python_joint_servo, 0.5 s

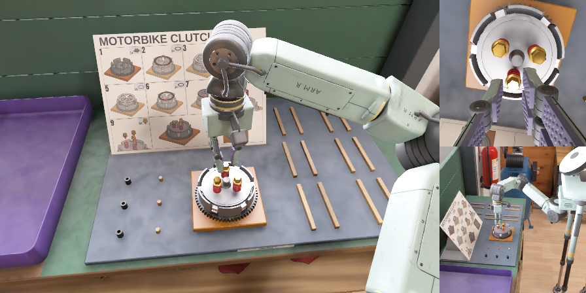R joints 40 109 -67 106 -64 105 -116, 631 126 130, 0 0 -100, -17 99 0, 21. Torso joints 580. Camera 225 178 590, 69 -7 -72, -9 -100 0
arm.servo_j([0.705, 1.899, -1.173, 1.859, -1.126, 1.838, -2.029])
arm.gripper.move(0.021)
torso.move(0.580)

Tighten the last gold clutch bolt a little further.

arm.servo_j([0.707, 1.885, -1.194, 1.877, -1.144, 1.818, -2.238])
